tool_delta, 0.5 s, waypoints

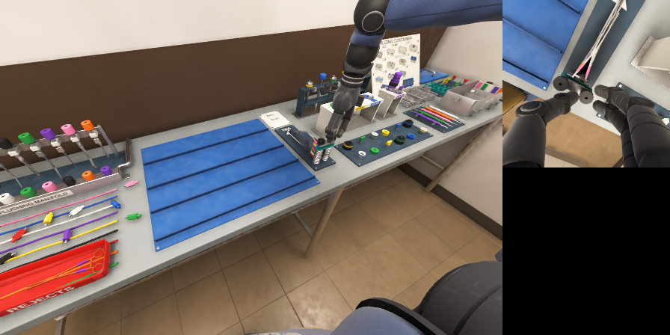R 291 416 593, 0 100 0, 62 0 79, 25, tips 0 -25 176, 15 23 178, -15 23 178. Base. Head -14 44. Camera 538, 0 70 71, 100 0 0

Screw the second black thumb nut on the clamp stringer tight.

R500500500500500505492t500501500i500494500m500492500 B500500500 E501500
